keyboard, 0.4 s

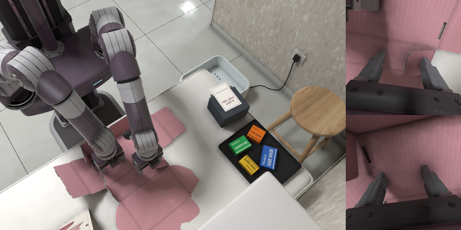R -196 1042 367, 0 100 0, 79 0 61, 70. L -63 1026 360, 0 100 1, 78 0 62, 70. Base. Camera 1754, 2 88 48, 100 -2 0

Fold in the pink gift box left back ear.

L> a1 f3 s1
